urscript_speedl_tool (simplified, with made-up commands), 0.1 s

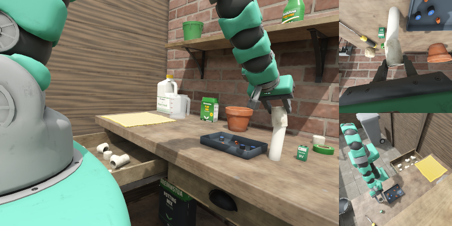R 345 78 617, 61 65 46, -71 18 68, 40. Camera 398, 1 16 99, 100 -4 0

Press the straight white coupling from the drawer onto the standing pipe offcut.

speedl(in_tool([0.005, -0.018, 0.003, 0.02, 0.01, 0.41]), a=5)
rq_move(185)
